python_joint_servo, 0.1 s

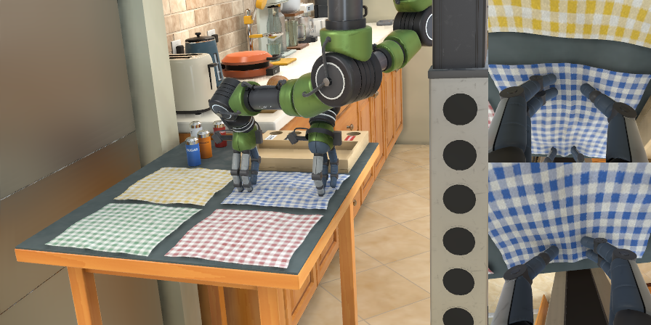R joints -58 -27 107 26 -47 138, 187 12 18, 0 0 -100, -4 -100 0, 37, tips 0 -25 146, 12 25 147, -12 33 147. L joints -26 -6 91 38 -71 105, 378 7 17, 1 1 -100, -4 -100 -1, 35, tips 0 25 145, 12 -28 147, -12 -25 147. Torso joints 807. Base. Camera -188 1393 525, 37 -88 -29, -93 -36 -9
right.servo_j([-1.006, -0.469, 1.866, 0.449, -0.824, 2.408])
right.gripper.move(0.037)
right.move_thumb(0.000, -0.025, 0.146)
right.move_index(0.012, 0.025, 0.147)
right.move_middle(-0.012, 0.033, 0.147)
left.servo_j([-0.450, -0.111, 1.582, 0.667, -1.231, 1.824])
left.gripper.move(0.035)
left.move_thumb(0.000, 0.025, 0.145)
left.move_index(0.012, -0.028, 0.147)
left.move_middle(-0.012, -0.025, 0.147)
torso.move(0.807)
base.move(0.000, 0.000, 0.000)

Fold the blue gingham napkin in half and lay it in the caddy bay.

right.servo_j([-1.006, -0.470, 1.859, 0.456, -0.811, 2.401])
right.gripper.move(0.012)
right.move_thumb(0.000, -0.006, 0.139)
right.move_index(0.012, 0.010, 0.142)
right.move_middle(-0.012, 0.015, 0.143)
left.servo_j([-0.449, -0.112, 1.577, 0.673, -1.229, 1.818])
left.gripper.move(0.000)
left.move_thumb(0.000, -0.005, 0.131)
left.move_index(0.012, -0.001, 0.138)
left.move_middle(-0.012, -0.001, 0.138)
